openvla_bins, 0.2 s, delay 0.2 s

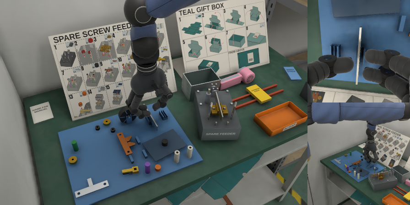R -10 28 938, 5 71 70, -91 32 -26, 14, tips 0 -19 158, 15 18 160, -15 17 160. Base. Camera 734, 0 -73 -69

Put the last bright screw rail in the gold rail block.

129 135 134 128 128 128 24 128 128 128 128 128 128 128 128 128 128 128 128
